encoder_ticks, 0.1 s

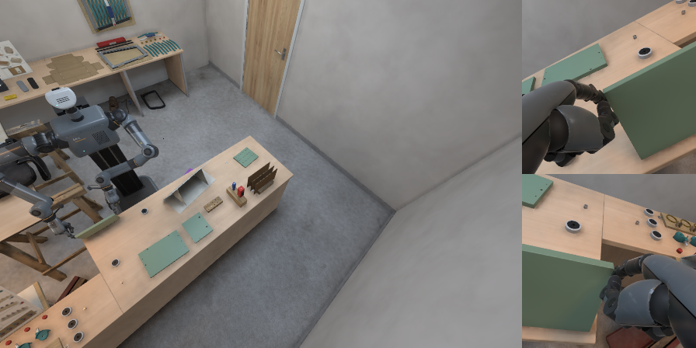R joints -14 95 -32 121 30 -24 88, 435 -388 148, -5 27 -96, 95 -28 -13, 0, tips 35 77 95, 30 111 121, 6 40 65, -13 37 60. L joints 60 22 -99 109 15 -80 127, 416 -127 142, 1 -23 -97, -100 -10 2, 0, tips 36 -77 95, 30 -115 119, 6 -40 65, -13 -38 59. Torso joints 758. Base. Camera 1471 118 1700, -35 43 -83, 63 76 13
1885,3133,1686,3421,2387,1769,3044,0,35,77,95,30,111,121,6,40,65,-13,37,60,2734,2303,921,3288,2216,1136,3488,0,36,-77,95,30,-115,119,6,-40,65,-13,-38,59,758,0,0,2048

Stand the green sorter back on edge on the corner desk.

1861,3137,1698,3428,2364,1793,3052,0,35,77,95,29,104,123,6,40,65,-13,37,59,2735,2300,914,3291,2209,1149,3485,0,35,-77,96,29,-107,122,6,-40,65,-13,-37,60,757,0,0,2048
